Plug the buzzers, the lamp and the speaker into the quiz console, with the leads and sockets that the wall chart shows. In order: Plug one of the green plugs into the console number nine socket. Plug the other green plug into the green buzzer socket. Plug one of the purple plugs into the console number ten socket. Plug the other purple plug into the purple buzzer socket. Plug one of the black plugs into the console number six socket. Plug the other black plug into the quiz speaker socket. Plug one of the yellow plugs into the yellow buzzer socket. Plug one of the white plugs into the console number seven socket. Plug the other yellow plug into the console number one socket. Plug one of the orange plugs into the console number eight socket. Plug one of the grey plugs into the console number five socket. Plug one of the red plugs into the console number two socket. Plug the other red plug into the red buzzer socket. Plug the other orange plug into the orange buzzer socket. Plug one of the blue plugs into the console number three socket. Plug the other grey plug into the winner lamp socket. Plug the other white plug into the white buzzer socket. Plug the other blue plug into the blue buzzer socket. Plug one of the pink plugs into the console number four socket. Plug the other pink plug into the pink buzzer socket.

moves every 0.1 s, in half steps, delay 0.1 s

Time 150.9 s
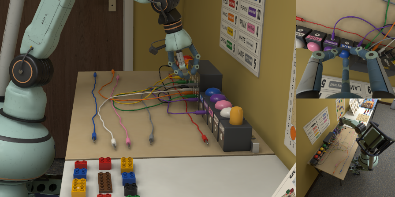C517 R539597646531595504513492599026t500479646i518510646m482511646e442518675

R504500441510536504500
R503500439510536504500
R504500441508536503500
R506504439508536503500
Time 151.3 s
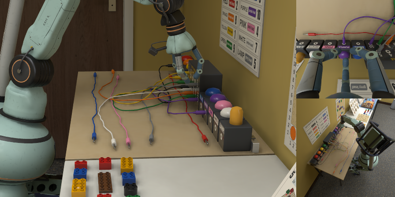C517 R540597631528596503542485589026t500479646i518511646m482511646e447520670

R506508439508536506500
R506512442508534506500
R508518445508536503500
R511522445508536503500
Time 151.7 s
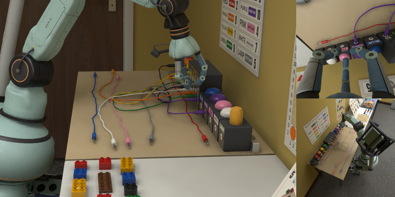C517 R541598619525597503565481574026t500479646i518511646m482511646e453524663

R512528449508536503500
R514536454507536504500
R514540456507536504500
R514544462507536504500
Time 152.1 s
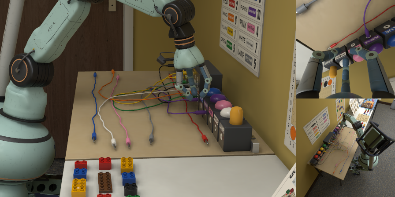C517 R543604607523597502583479552026t500479646i518511646m482511646e459530655

R515544464508536503500
R515544464507536502500
R514542465506534503500
R511536471506530503500
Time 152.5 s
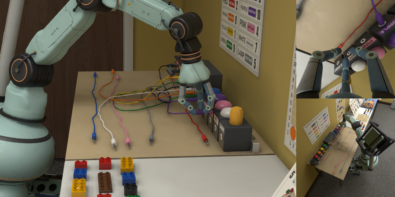C517 R546614599521598502594479527026t500479646i518511646m482511646e465537648

R508528479504522502500
R506520486501514501500
R504510493500508500500
hold
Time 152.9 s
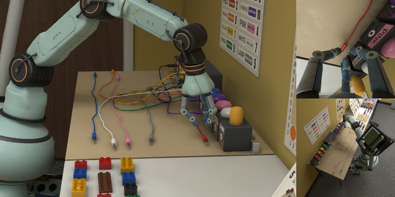C517 R548620594519598502598481509026t500479646i518511646m482511646e468542644

hold
R500500500
R503508500500498500500
R504518502
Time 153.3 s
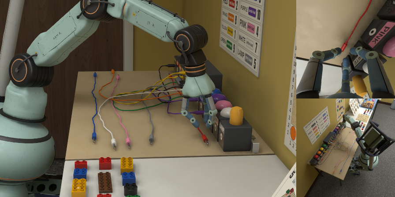C517 R549621594519598502598481508026t500479646i518511646m482511646e469542644

R507528502499496501500
R506534500497496500500
R503532500
R500528500
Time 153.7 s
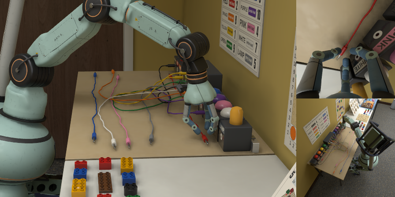C517 R550627594519598501598481511026t500479646i518511646m482511646e470544643

R500520500
R501512501
R501504501
R500502500
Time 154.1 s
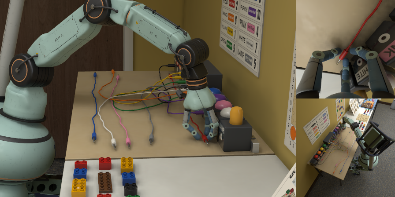C517 R550631594519598501598481511026t500479646i518511646m482511646e471545643

hold
Rt500500501
R500502500500500503500
R499502499500500508500
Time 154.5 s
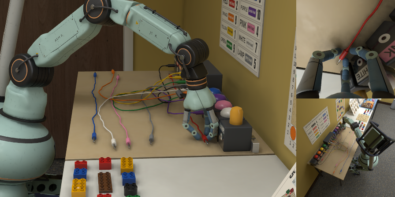C517 R550631594519598501598481511026t500480646i518511646m482511646e471545643

R497504500498500516500t500499501
R497506500500500520500
R497506500500500520500m500499500
R494504500500500520500t500498500
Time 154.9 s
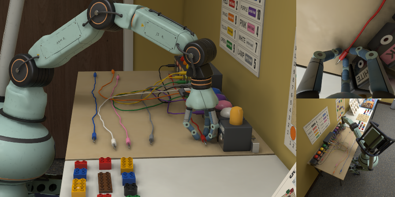C517 R549631594509600501599491511025t500481647i518511646m482511646e474550642

R494504500498500518500t500497501
R497502500498500513500
hold
Rt500500499
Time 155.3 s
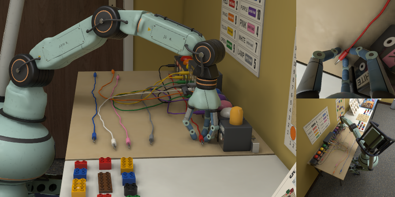C517 R548632594496600500599504511026t500478647i518511646m482510646e477556640

Rt500501499
Ri500499501
R500504500t500505500i497498500m504498500
R500508500
Rt500505500i496497500
